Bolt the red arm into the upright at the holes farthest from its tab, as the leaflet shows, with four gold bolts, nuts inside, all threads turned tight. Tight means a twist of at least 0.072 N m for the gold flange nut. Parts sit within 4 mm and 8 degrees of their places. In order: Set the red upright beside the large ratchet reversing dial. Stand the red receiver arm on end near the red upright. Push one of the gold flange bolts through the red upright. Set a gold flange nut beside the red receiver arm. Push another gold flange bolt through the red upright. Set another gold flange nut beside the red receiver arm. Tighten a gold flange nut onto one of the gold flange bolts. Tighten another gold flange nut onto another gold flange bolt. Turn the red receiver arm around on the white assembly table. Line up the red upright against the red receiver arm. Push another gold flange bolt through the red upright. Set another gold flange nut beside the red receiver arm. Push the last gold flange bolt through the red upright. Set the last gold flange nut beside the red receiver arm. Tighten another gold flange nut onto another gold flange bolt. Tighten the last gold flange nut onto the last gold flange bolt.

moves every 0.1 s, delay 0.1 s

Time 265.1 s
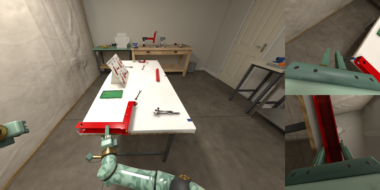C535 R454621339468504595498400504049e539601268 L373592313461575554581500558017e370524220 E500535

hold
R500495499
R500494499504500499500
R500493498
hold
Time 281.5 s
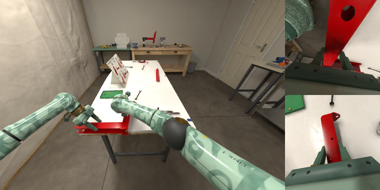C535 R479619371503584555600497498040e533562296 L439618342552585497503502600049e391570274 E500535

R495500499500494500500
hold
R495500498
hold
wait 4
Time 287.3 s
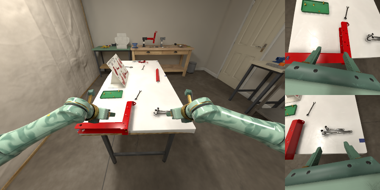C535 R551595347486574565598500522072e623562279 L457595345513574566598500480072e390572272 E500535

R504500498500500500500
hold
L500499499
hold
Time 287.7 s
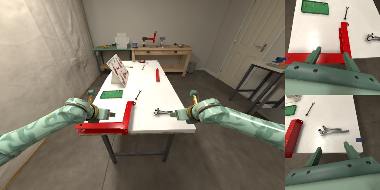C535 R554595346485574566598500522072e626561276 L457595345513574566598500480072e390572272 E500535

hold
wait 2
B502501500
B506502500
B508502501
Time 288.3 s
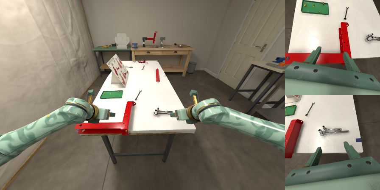C535 R554595346485574566598500522072e626561276 L457595345513574566598500481072e390572272 E500535

B510503501
B513504500
B516505500
R500500501 B518505501
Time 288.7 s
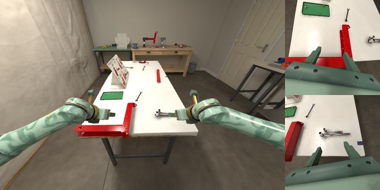C535 R554595346485574566598500522072e626561276 L457595345513574566598500481072e391572271 E500535

B520506501
B521507501
B523507501
B524507502
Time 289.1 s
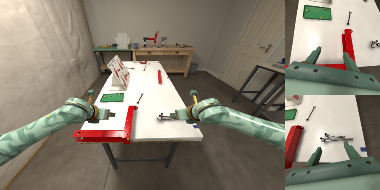C535 R554595346485574566598500522072e626561275 L457595345513574566598500481072e391572271 E500535

B525507502
B526508501
B526508501
B526508501
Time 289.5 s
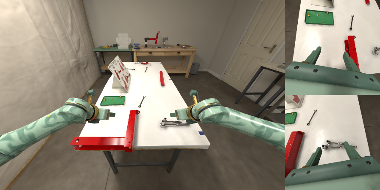C535 R554595346485574566598500522072e626561275 L457595345513574566598500481072e391572270 E500535

B527508501
B526508501
B525507501
B524507501
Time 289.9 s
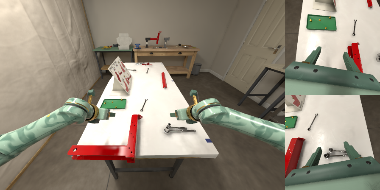C535 R554595346485574566598500522072e626561275 L457595345513574566598500481072e391572270 E500535

B522507501
B521506501
B520506501
B517506501
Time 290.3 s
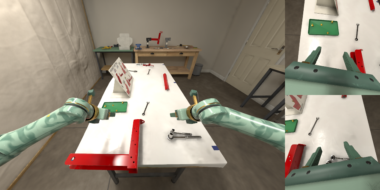C535 R554595346485574566598500522072e626561275 L457595345513574566598500481072e391572271 E500535

B515505501
B513503501
B510503501
B507502500
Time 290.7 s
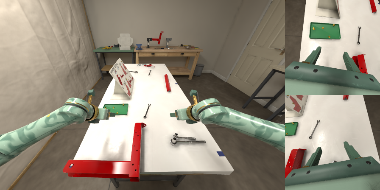C535 R554595346485574566598500522072e626561276 L457595345513574566598500480072e391572271 E500535

B505501500
hold
hold
hold
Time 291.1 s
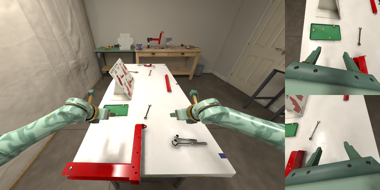C535 R554595346485574565598500522072e626561276 L457595345513574566598500481072e390572272 E500535

hold
hold
L496504507499496500466
L491508515498491500500
L486514526497485499500
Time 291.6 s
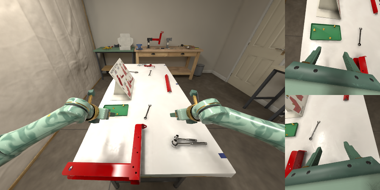C535 R554595346485574566598500522072e626561276 L456596346511575565599500483069e391572272 E500535

L480520536496479499500
L477523540496476499500
L477523541496475499500
L477523541496475499500
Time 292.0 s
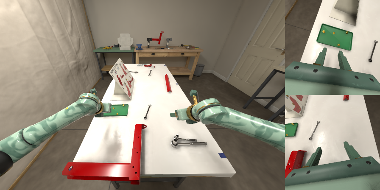C535 R554595346485574566598500522072e626561276 L448604361494579562599498512038e399575279 E500535

L476523541496475499500
L477522540496475499500
L480520537496477499500
L485515528497482500500
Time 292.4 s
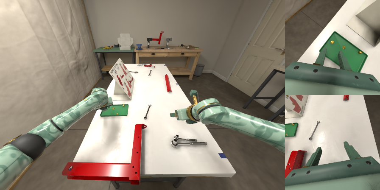C535 R554595346485574566598500522072e626561276 L437615379474583549588499548038e415575290 E500535

L490509517499488500500
L494504508500494500500
hold
hold
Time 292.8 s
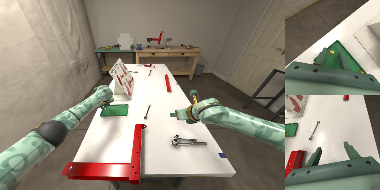C535 R554595346485574566598500522072e626561276 L432620388466585540576500565038e428570297 E500535

hold
hold
L500500500501500500481
L499500501
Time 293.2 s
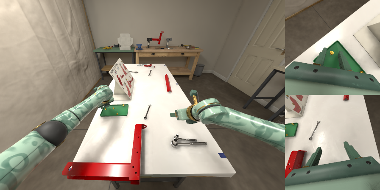C535 R554595346485574566598500522072e626561276 L432620388466585540576500565037e428570297 E500535

L499501501
L499502501
L499506501
L500508500
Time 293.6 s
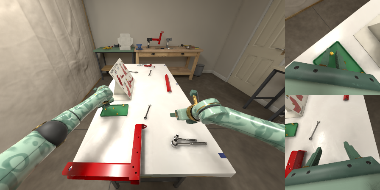C535 R554595346485574566598500522072e626561276 L431621389466585541576500565019e428570298 E500535

L500508499
L500508500
hold
hold
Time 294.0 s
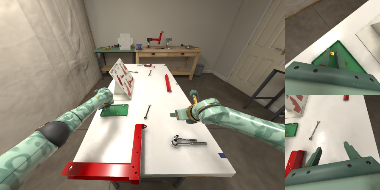C535 R554595346485574566598500522072e626561276 L432625389466585541576500565019e430571298 E500535

L500499499
hold
hold
L500500500500500500481
